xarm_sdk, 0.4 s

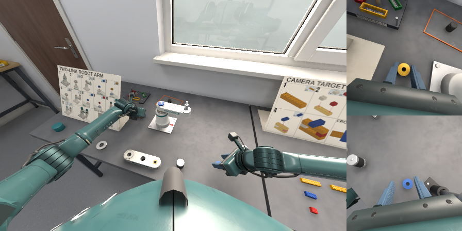R 340 -199 47, 39 28 -88, 61 -79 2, 51. L 648 198 19, 56 -14 -82, -22 -97 1, 31. Base. Head 0 45. Camera 111 0 553, 71 0 -71, 0 -100 0
right.set_servo_cartesian([340.4, -199.2, 47.2, 179.0, -28.5, 37.9])
right.set_gripper_position(390)
left.set_servo_cartesian([647.8, 198.3, 18.9, 179.4, -35.4, -12.6])
left.set_gripper_position(237)
base.move(0.0, 0.0, 0.0)
head.move(0.1, 45.1)

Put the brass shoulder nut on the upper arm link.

right.set_servo_cartesian([340.6, -199.0, 47.3, 179.0, -28.5, 37.9])
left.set_servo_cartesian([645.3, 194.7, 55.6, 179.4, -35.3, -13.3])
left.set_gripper_position(160)
base.move(-0.1, 0.1, 0.0)
